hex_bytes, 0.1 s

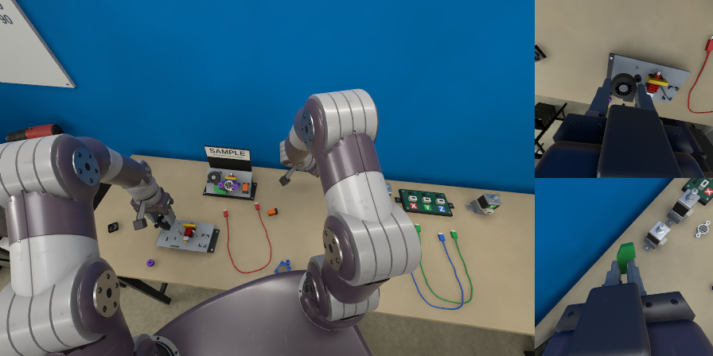R 172 609 513, 48 77 43, 69 -3 -72, 15. L -331 667 347, -3 100 -2, 99 3 -10, 45. Base. Camera 769, 0 79 61, 100 0 0

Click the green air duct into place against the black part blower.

800800800800800800FFF81080C868800800800A16800800800
